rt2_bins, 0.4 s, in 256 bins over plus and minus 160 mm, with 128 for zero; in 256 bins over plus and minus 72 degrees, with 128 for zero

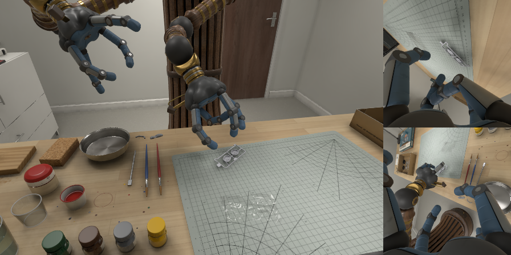R 725 -342 258, 29 66 -70, -49 -52 -70, 195, tips 0 -141 158, 37 0 179, 0 140 161, -37 0 179. L 831 -54 83, 55 42 -72, -57 -43 -69, 0, tips 0 -35 123, 67 0 179, 0 -20 179, -67 0 179. Camera 1332 -232 434, -84 12 -54, 15 99 -1

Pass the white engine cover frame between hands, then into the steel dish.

0 128 128 128 128 128 128 0 128 128 128 128 128 128 128 128 128 128 128 128 130 130 116 128 128 128 255 128 128 126 128 128 128 128 128 128 128 128 128
